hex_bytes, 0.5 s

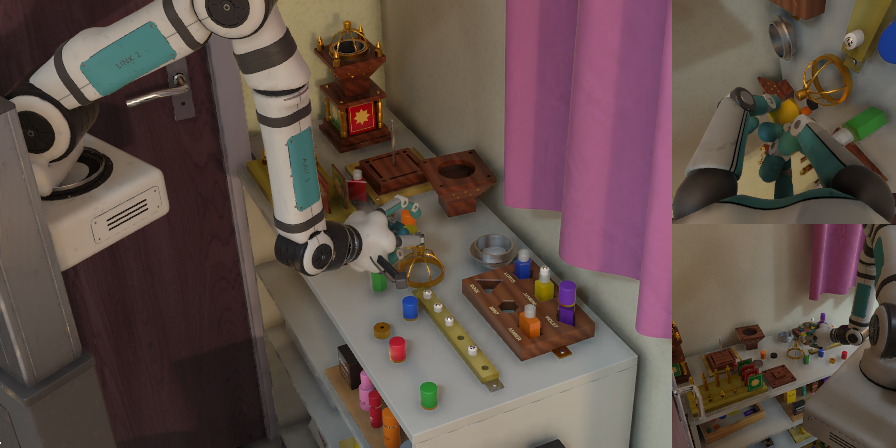R 41 1010 1464, 63 42 65, -77 29 57, 22, tips 0 -19 146, -21 7 87, -10 -14 112, -13 17 147, -39 -13 146. Base. Camera 1115, -4 55 83, 100 8 0

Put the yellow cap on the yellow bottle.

8E62AC9B87B26BC7B1DDE800800800800800800800800800800800800800800800800800800
